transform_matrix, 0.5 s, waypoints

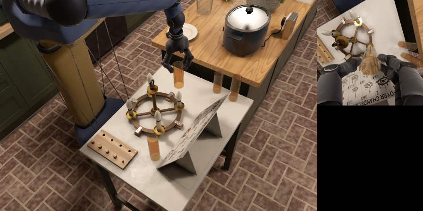R 738 -93 334, 1 1 -100, 60 80 2, 43, tips 0 -34 176, 15 31 178, -15 31 178. Base. Camera 1180 -1000 1255, -34 54 -77, 88 46 -7
matrix: -0.801 0.598 0.014 0.738 0.599 0.801 0.012 -0.093 -0.004 0.018 -1.000 0.334; gripper: 0.043; thumb: 0.000 -0.034 0.176; index: 0.015 0.031 0.178; middle: -0.015 0.031 0.178
base: 0.000 0.000 0.000

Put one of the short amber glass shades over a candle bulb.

matrix: -0.803 0.597 0.001 0.741 0.597 0.803 -0.006 -0.090 -0.004 -0.005 -1.000 0.221; gripper: 0.028; thumb: 0.000 -0.024 0.173; index: 0.015 0.024 0.176; middle: -0.015 0.023 0.175
